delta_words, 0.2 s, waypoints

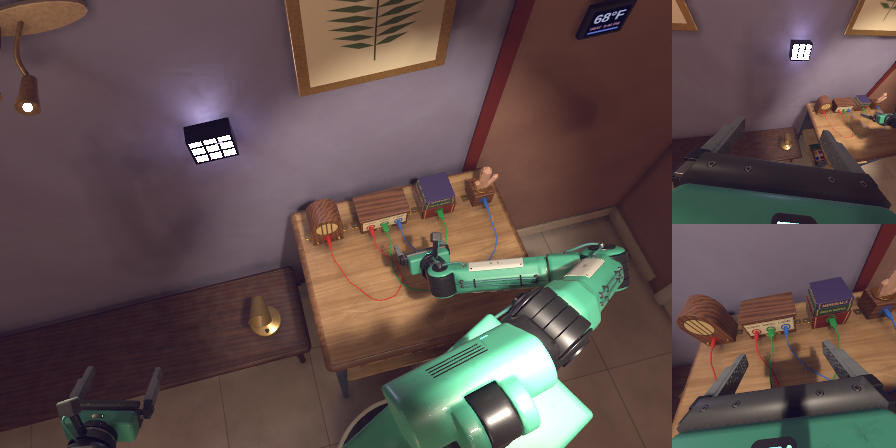R 171 1382 629, -20 61 77, 97 1 25, 110. L -425 936 178, -4 53 85, 100 8 -1, 110. Base. Camera 2381, -4 89 45, 100 5 0

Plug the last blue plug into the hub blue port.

done
